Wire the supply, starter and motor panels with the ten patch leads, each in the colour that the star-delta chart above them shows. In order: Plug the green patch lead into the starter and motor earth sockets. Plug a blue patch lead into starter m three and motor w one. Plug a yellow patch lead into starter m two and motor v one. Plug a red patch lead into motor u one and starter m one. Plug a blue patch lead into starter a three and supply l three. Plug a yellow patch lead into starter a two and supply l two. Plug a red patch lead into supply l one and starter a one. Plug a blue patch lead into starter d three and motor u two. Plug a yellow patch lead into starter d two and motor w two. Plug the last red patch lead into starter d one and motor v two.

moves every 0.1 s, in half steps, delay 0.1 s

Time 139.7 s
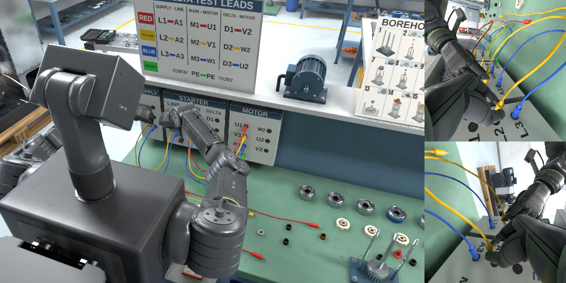C538 R465680507520577561405500531002t512528605i514549606m506537555r492535549l482534545e513647408 L441680515520577561405501531002t512472604i513450606m506463556r492465550l482466545e375655433

R502496499492502503500e488480508 L504496501492496503500
R503496501492502503500e490474508 L504496501492496503500
R503496501e490476508 L505498503494498502500
R506496504e487480506 L504498505
R506498504e485484505 L504498507
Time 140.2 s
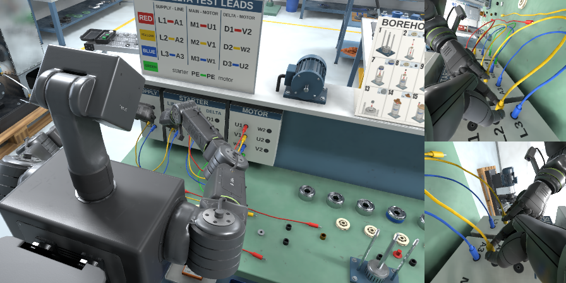C538 R465680508520579557405500532002t512528605i514549606m506537555r492535549l482534545e512643410 L441680515518579558404500529002t512472604i513450606m506463556r492465550l482466545e377654434

R506496506e483484506 L504496507
Re487488504 L504496505
hold
hold
hold
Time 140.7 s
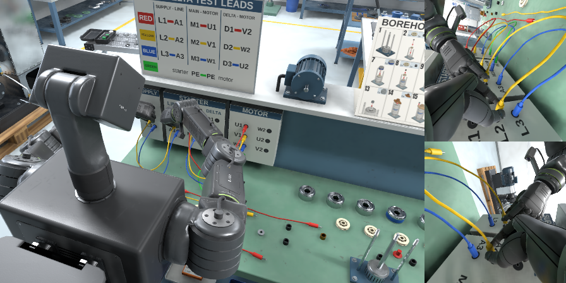C538 R466680509520580557405500532002t513528605i514549606m506537555r492535549l482534545e510641410 L442680517518580558404500529002t512472604i513450605m506463556r492465550l482466545e379653435

hold
hold
hold
hold
R502500499502502499500t501509498i501492498m500500501r500500501 L502500499502500499500t501493498i501507498l500500501
R503500501504502501500t501510497i501491497r499500500 L503500503504498499500t501491498i501508498r500500499l500501500
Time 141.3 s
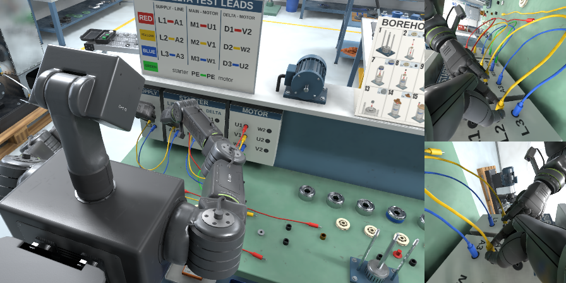C538 R466680509520580557405500532002t513528605i514549606m506537555r492535549l482534545e510641410 L442680517517580558404500529002t512472604i513450605m506463556r492465550l482466545e380653435

R504500505m500500499r500500499l500500499e491490503 L504500505t501491497m500499499r500499499l500500499
R506500506t500511496i501488496m500500498r500500498l500501499e489486504 L505500509m500499498r500499498
Rt500513495i502487495r500501498 L505500509502500499500t500490497i501511497
R506500504t500515495i503485495m500500498l500501499 Lt500489496i502513495m500500498r499499498l500499499
Rt500516494i503483493 Lt499487496i502515495
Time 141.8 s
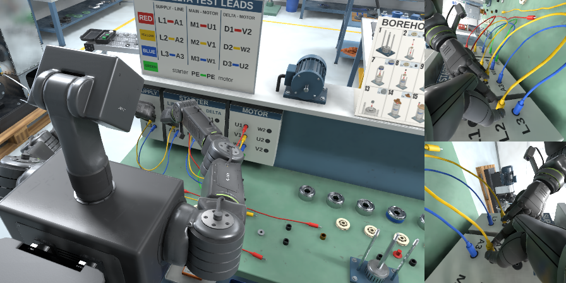C538 R466680510520579558406500533001t513529604i513549606m506537554r492536548l482535544e509639411 L442680518518579559404500528002t514470604i513450606m506462554r492464548l482466544e381653436

Rt500518493i502482492r500500499l500500499 Lt500485495i503516494
Ri502481492 Lt500483493i503517493
Lt500482493i503518493
Rt501518493
hold
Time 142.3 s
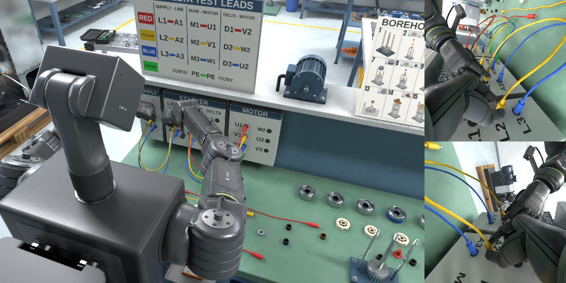C538 R467680511520579558406499533001t513529604i518548606m506537553r492536547l482535543e509639411 L442680519518579559404500528001t513470604i513451606m506463553r491464547l482465543e381653436

hold
hold
hold
hold
Rt503518494
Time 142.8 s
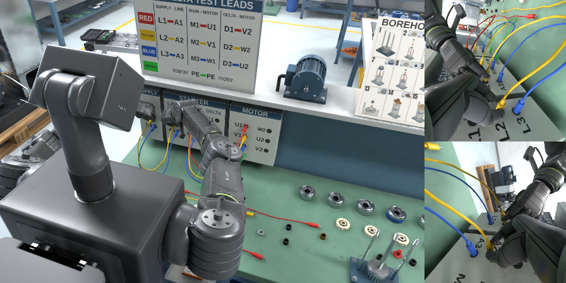C538 R466680511520579558406500533001t512529604i516549606m506537553r492536547l482535543e508639411 L442680519518578559404500528001t513470604i513451606m506463553r491464547l482465543e381653436

Rt502509497i500489496 Lt500491497i502509497
R503498495t499500500i500499500 L503498497t500501500i500501500
Rt499499500i500501500 L503498495i500499500
Rt499499500i500502500 Lt500501500i499498500
R502498493504500499500t500499500i500502500 L500500494503500501500t500501500
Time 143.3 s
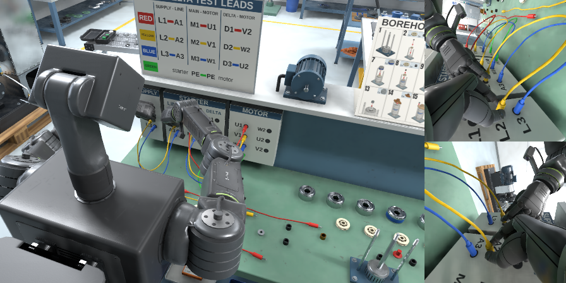C538 R466680511520579558406500533003t513528604i516550607m506537553r492536547l482535543e509639411 L442680519518578559404500528004t513472604i514450606m506463553r491464547l482465543e381653436

R500498487508500497500t500498500i500502500e521498499 L498500488508502499500t500502500i500497500
R498500482511498496500e531500498 L496500482512502498500t500502500
R496502476515496495500e540504493 L494500477515504495500
R495504472517496494500i499502500m500499503r500500501l500499503 L494502475517504494500m500501502r500500501l500500501
R496504474515496495500i497501499m500500505r500498505 L495502478515504495500i499500499m500500504r500502505l501502503
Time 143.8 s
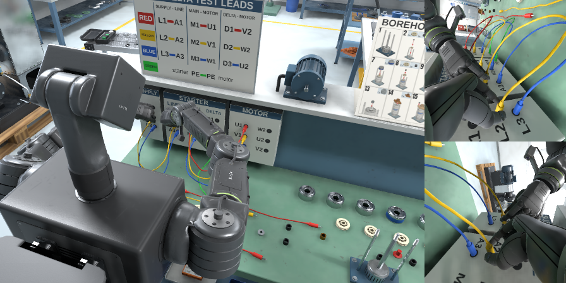C538 R466680509521575563405500533006t512526604i516553606m506537553r492536547l482535543e514639410 L442680517519575563404500529007t513474604i513446606m506463553r491464547l482465543e377655433

R498502480511496496500m500500505r500499504l500498505 L497500484511502496500m500500503r500501503l500501503
Rm500500505 L499500490m499500506r500502505l501502504
Rm500500504r500500502l500500502 Lr500501504l500501503
Rm500499503l501500501 Lm500500504l501501503
Rm500500502r500500502l501500501 Li500501500m500500502
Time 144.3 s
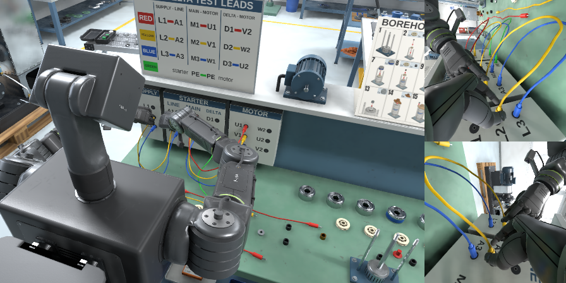C538 R465681507522569569405500530007t512525604i513554606m506537560r492535552l481533548e519641409 L441681514522570568405500531007t513475604i513446605m505464559r491466553l482467548e373658430

Rr500500502 Lm500500502r500500501
R501498496l500500501 Ll500500501
Rl500500501
R500498494r500500501
hold
R502498493r500499501
hold
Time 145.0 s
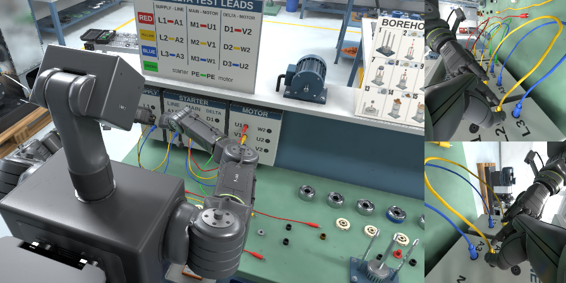C538 R465681506522569569405500530007t512525604i513554606m506537562r492534555l482533550e519641409 L441681514522570568405500531007t513475604i513447605m505464562r491466555l482467550e373658430

hold
hold
R503498497500502500500t500505500i500495500 L501498497t500496500i501505500
R504498499
Ri500494500 Lt500496500i501505500
Rt500504500i500494500 L501498497t500496500i501505500
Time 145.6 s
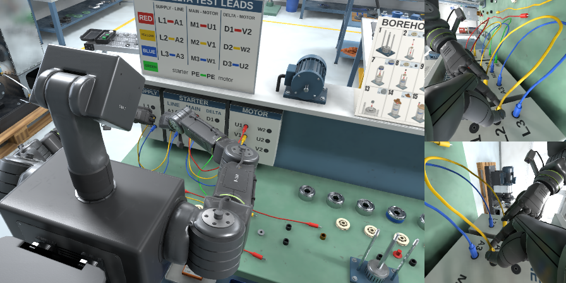C538 R466681507522569568405500531001t512529604i513550606m506537562r492534555l482533550e519641409 L441681514522570568405500531002t513471604i514451605m505464562r491466555l482467550e373658430

Rt500504500i501494500 Lt500496500i500505500
Rt500503500i500499499 Lt500496500
Rt500504498i501494497 Lt500497499i500504498
Rt501509497i502489496m500500498r500500498l500500498 Lt500492497i501508496m500500498r500500498l500499498
R502498499t501513495i502488495m500500497l501500498 L503498501t501488495i502512494m500500497l501500498
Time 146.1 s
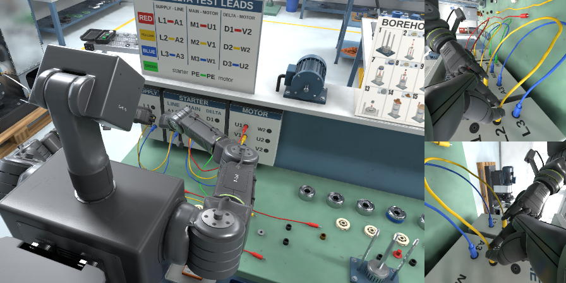C538 R465680507522569568405500531000t512530605i514545606m506537562r492534555l482533550e519641409 L441681514522570568405500531000t513470605i514454606m505464562r491466555l482467550e373658430

R503496501t501512497r500500497 L503494503t501487495i502513495r500500497
R506496504t501511497i501491497m500500497l501500498 L504494505t501488496m500500497l501500498
R507498508t501512497i502491497m500500497r500500498 L505496509r500500498
R508500512t501514496i502489496r500500498l500500498 L507500515m500500497r500500498l500500498
R509502516t500516495i502488495m500500497r500500498l500500498 L508502516
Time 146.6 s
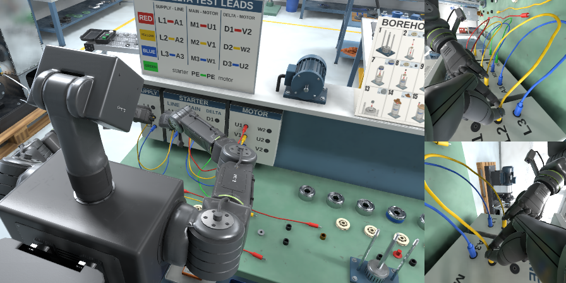C538 R465680507522570568405500531000t514529605i514543606m506537557r492533552l483533547e518641409 L441680515522570568405500531000t513469604i514455605m505463558r491466552l482467547e374657431

R513502519t500517494i502487494r500500498 L507504521m500500497r500500498l500500498
R513504521m500500498r500500498l500501498 L508504523
Rm500501498r500501498 Lm500500498r500499498l500499498
R513506519
Lm500499498r500499498
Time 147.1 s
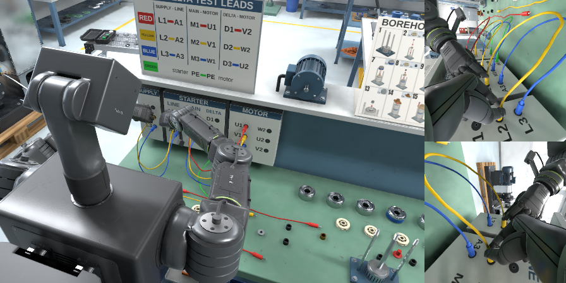C538 R466680508522570568405500531000t515530605i514543605m506537554r492534549l482534544e516640410 L441680516522570568405500531000t515470604i514455605m505463555r492466549l482467544e377657432

hold
Ri502486495m500500499r499501499l500501499
L504504513
hold
hold
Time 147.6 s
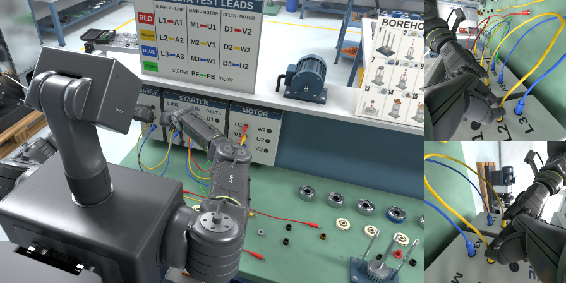C538 R466680509522569568405500531000t515530605i514544606m506538553r491535548l482535543e515640410 L442680517522570568405500531000t515470604i514455605m505462553r492465548l482466544e377657432

hold
R511504507r500501499 L503504509
R507504502 L501504504
R506504498 L502502499
R504504494 L501502496
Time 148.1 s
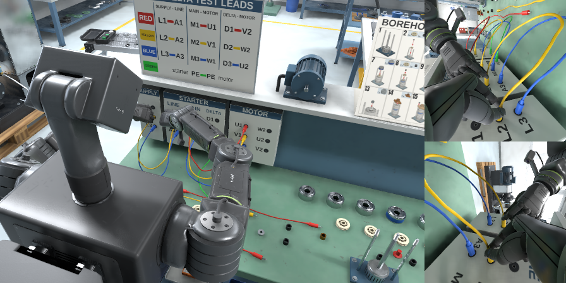C538 R466680509522569568405500531000t515531605i514544606m506538552r491536547l482535543e516640410 L441680517522570568405500531000t514470604i514455605m505462553r492465548l482466544e377657432

R504502494 L501500496
Re501516496
Rt500515495 Lr500499499l500499499
Rt500510497i502492497m500500502r500500501l500500501 Lt500493497i501506497m500500502r500500501l500500501
R504500499t500499499i500503500m500499505r500498505l500499502 L502498499t500502499i500497499m500503504r500500503
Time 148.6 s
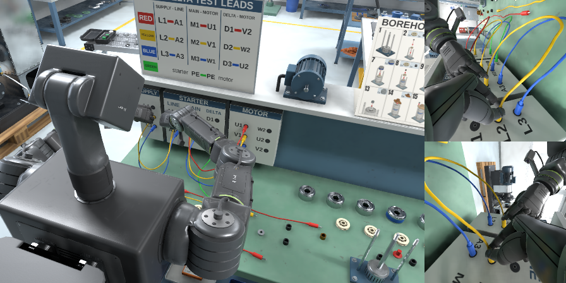C538 R466680508522570568405500531000t514531605i514544606m506538552r491536547l482535543e517642409 L441680516522570568405500531000t513469604i514455605m505462553r492465547l482466543e375657431

Rt499493500i499511500m499499509l501498506 Lt499508500i499490500m500501508r500501507l500501504
R503498497t499492499i498513499r500499507l500499504 L501496497t499509500i499489500
R503488489t499492500i498514498m500500505e505508496 L499486490t499507501i499490501
R499476477t500496500i499508499l500500501 L493476479t500503500i500496500m500500502r500500502l500500501
R498470456t500499500i500501500m500500501l500500501 L481470462l501500501
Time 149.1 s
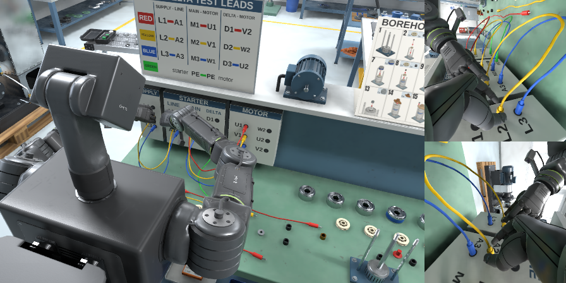C538 R466680508522570568405500531012t513522604i513557605m505537562r492534555l482534548e518643409 L441679516522570568405500531012t512478604i513443605m505463561r492466554l481467547e375657431

R499472433501502502500 L468472443500498500500i500501500m500500501
R508482405499510504500l500500501 L463482421499492498500l500500501e421490452
R518494382499520509500 L464494403496486495500l500500501
R529508370500530513500 L469508388492478490500l500500501
R535516364499538515500l501500501 L478518381490472489500l500500501
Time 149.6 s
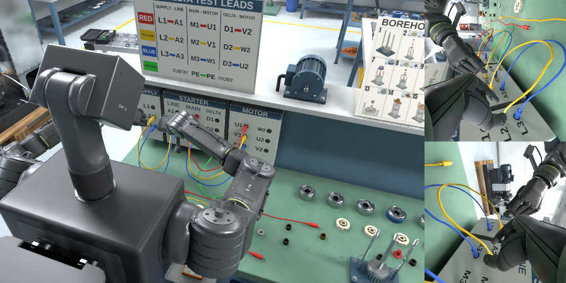C538 R467676492525570567407498537011t513522604i513557605m505536562r491534555l482533549e530647404 L434676503519570569403501525012t513478604i513444605m505463562r492466555l482467548e362655424

R539522363499542517500 L481524380487470487500l500500501
R541524364499546517500 L484526381487468487500
R546528367499546517500 L487528384489468487500
R554530370501548515500 L493530391489468487500
R565534377499548511500 L500532403492468488500
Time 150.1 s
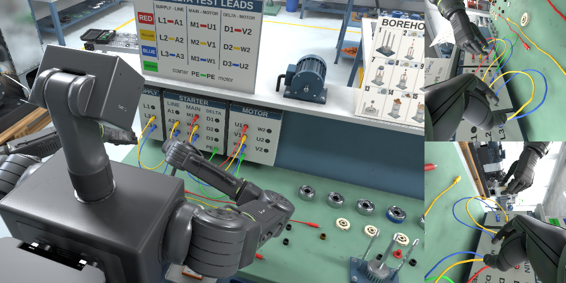C538 R475681464535574558423487562011t513522604i513557605m505536562r492534555l482533550e541663389 L430681479509573567401511502012t513478604i513444605m505463562r492466555l482467550e345651408

R569534389501546508500e504586398 L503532419495468491500
R567532410499540504500e445632360 L506528441498470494500
R565530430498534501500e421630358 L506524460499474496500
R564528445497530499500e424600373 L508520472499480498500
R561528450499528496500e444564394 L507520477500480500500
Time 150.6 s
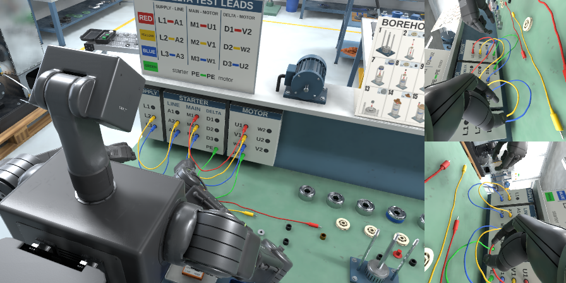C538 R488687444545576547444483581011t513522604i513557605m505536562r492534555l482533550e539683366 L430687466500575566403516481012t513478604i513444605m505463562r492466555l482467550e343658397

R572532443499532496500e451548390 L512528473502478499500
R587538431499538496500e448542374 L515534468502472499500
R598542419499544498500e437536361 L517538461501468497500
R605546415499548498500e425526356 L518540458501464497500
R606546414499548496500e414516360 L518540460501464497500
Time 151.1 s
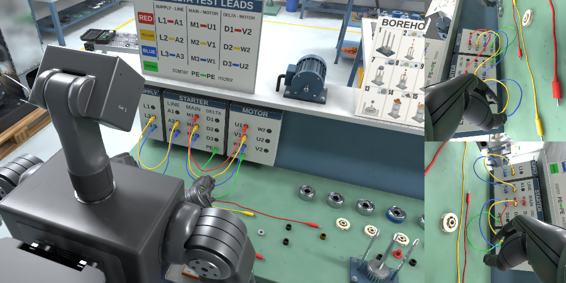C538 R505694431555577534465484592011t513522604i513557605m505536562r492534555l482533550e528694342 L432694460489575565408518464012t513478604i513444605m505463562r492466555l482467550e350673388

R608548414499548496500e420502373 L517542461502464499500
R608548414499548496500e433492387 L517542461502464499500
R608548414499548496500e452484404 L517542461501464497500
R604546413497550497500e467482420 L517540463501464497500
R597544417497550499500e474482435 L518540467500464500500
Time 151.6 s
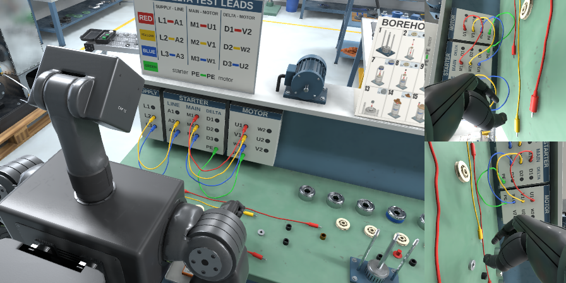C538 R527703414563576514497485599011t513522604i513557605m505536562r492534555l482533550e514695316 L434703452474575561421519442012t513478604i513444605m505463562r492466555l482467550e365687372

R571538428496550499500e462490462 L516536478497464503500
R543532444494548500500e443500487 L514532491492464507500
R515524457492546501500e419506510 L509526503490464509500
R499518466492544501500 L508522510489466510500
R494516475492538501500 L508518510488472508500
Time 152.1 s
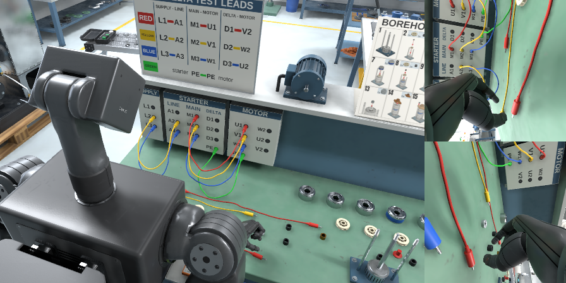C538 R538710400563577490530488595011t513522604i513557605m505536562r492534555l482533550e505693309 L437710449457576549438515423012t513478604i513444605m505463562r492466555l482467550e383695363

R492512482494530500500 L507512508492478507500
R494506487496520501500 L504506505495486504500
R497502492498510501500
R499500496
hold
